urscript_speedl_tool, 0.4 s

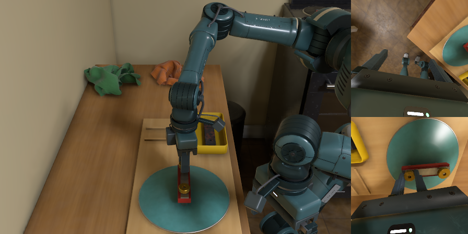R 18 663 748, -1 100 0, 13 0 -99, 26. L 181 559 448, 0 100 0, -44 0 90, 110. Base. Camera 752, 0 57 82, 100 1 0

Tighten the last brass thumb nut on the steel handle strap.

speedl(in_tool([0.000, -0.001, 0.000, 0.00, 0.01, 2.12]), a=5) # right
rq_move(209) # right
speedl(in_tool([0.000, 0.000, 0.000, 0.00, 0.00, 0.00]), a=5) # left
rq_move(0) # left
set_base([0.000, 0.000, 0.000])
